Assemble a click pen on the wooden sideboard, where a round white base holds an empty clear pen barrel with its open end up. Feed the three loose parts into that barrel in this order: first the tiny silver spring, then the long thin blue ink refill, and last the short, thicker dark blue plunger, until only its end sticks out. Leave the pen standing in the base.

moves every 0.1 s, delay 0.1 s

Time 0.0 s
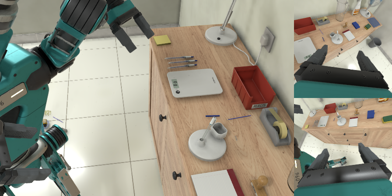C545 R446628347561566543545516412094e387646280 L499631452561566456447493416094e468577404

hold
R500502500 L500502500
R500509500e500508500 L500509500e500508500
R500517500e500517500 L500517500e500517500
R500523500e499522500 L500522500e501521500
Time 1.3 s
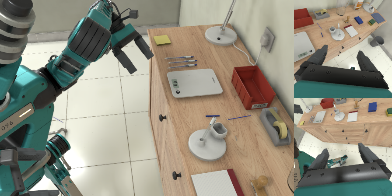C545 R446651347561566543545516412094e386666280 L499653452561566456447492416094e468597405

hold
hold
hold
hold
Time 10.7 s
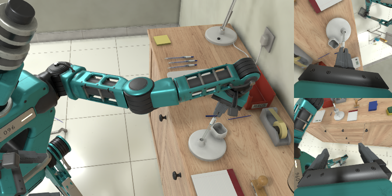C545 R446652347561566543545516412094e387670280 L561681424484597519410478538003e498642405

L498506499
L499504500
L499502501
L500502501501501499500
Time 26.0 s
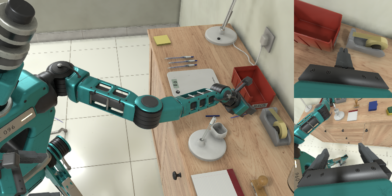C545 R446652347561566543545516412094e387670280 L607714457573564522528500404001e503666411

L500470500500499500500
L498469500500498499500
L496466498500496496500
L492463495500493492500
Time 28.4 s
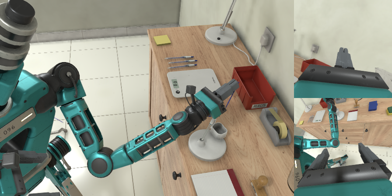C545 R446652347561566543545516412094e387670280 L575658436581459543540485410001e466710396

L485495486505515493500
L486498488504514494500
L489503490503511495500
L491507493502507497500
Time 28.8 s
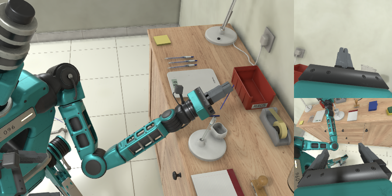C545 R446652347561566543545516412094e387670280 L568656430583449521518489402001e460715398

L494508496501504499500
L497505498
L499504500
hold
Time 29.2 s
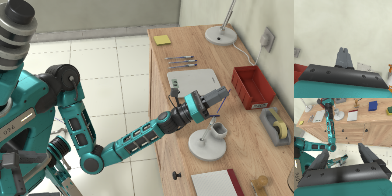C545 R446652347561566543545516412094e387670280 L566659429583447516513490401001e456722407

hold
hold
L500500500
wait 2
L499502500
L498505500500500499500
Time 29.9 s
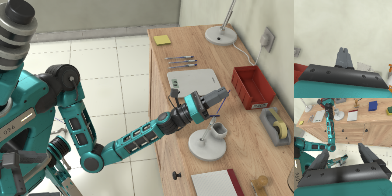C545 R446652347561566543545516412094e387670280 L566660429583447516513490401001e456723409

L497506500
L498507500
L498506499
L498509498
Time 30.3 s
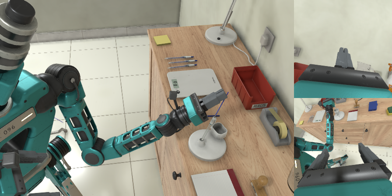C545 R446652347561566543545516412094e387670280 L565662429583447516512489401001e455728419

L496513498
L495516498
L494518498
L494518497
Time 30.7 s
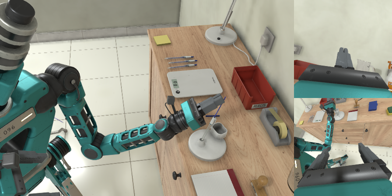C545 R446652347561566543545516412094e387670280 L564666428583447516512490401001e453731428

L495518497
L495517498
L497512498
L498506499
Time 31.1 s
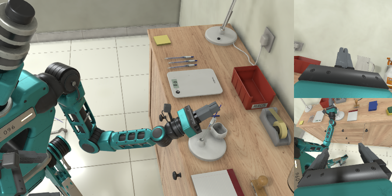C545 R446652347561566543545516412094e387670280 L561675427583447516513490401001e450732436

L499503500
hold
hold
L500500500500500500539
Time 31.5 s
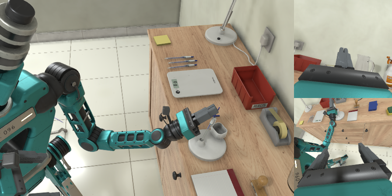C545 R446652347561566543545516412094e387670280 L560677426583447516512489401001e449733438

hold
hold
hold
hold
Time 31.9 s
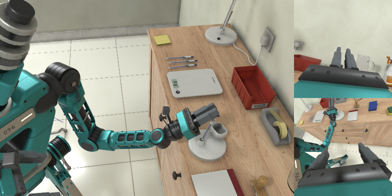C545 R446652347561566543545516412094e387670280 L560677426583447516512489401021e449733438

hold
hold
hold
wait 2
L501496500
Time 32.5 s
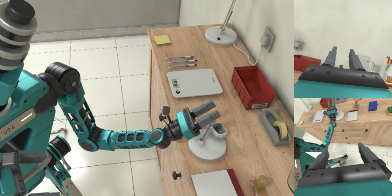C545 R446652347561566543545516412094e387670280 L560677426583447516512489401040e449733438

L503492501
L505484503
L507478503
L508477504500501501500
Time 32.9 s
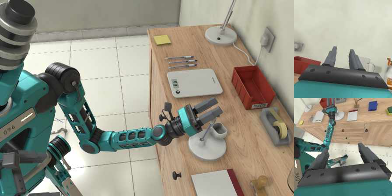C545 R446652347561566543545516412094e387670280 L562672427583447516513489401040e451732435

L508481505501504502500
L506489506503508502500
L504499506504511503500
L504508504505514505500e505483463
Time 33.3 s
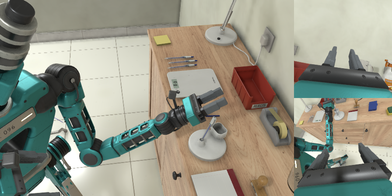C545 R446652347561566543545516412094e387670280 L565665430585448508505492400040e453728418

L506514505506516508500
L505514507507515510500
L505513508508513511500
L505514508509511513500
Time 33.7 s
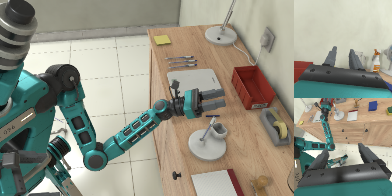C545 R446652347561566543545516412094e387670280 L567670432590458487485500401040e457724411

L505515509510509514500
L504515509509506515500
L504515510509503516500
L504515511508500517500
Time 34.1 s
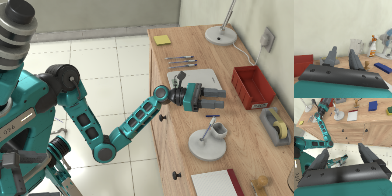C545 R446652347561566543545516412094e387670280 L569677436594483469470509405040e463725420

L505516512507498518500
L505516513506496518500e516492502
L504515513505495518500e517490497
L503515513504494517500
